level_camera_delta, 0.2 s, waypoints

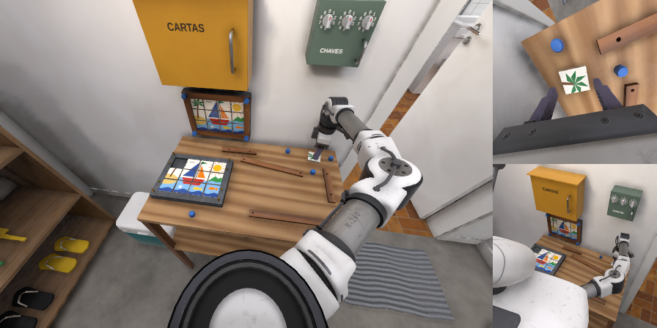R 310 585 579, -1 100 2, -31 1 -95, 66. Base. Camera 631, 0 76 65, 100 0 0

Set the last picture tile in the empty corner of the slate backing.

R500503500500499500500 B500500500
